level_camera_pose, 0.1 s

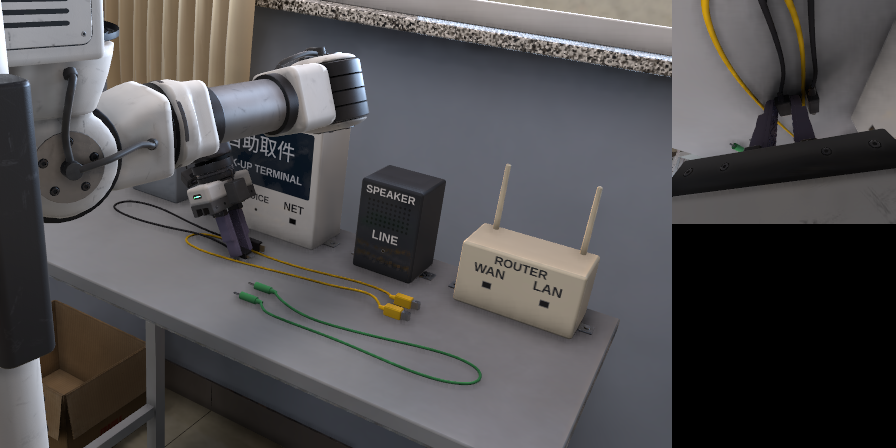R -115 516 1078, 37 91 -19, 52 -3 85, 18. Camera 531, 4 39 92, 100 -10 0
R471629520537591481552497585018

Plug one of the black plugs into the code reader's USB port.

R471628519536591479552499585009
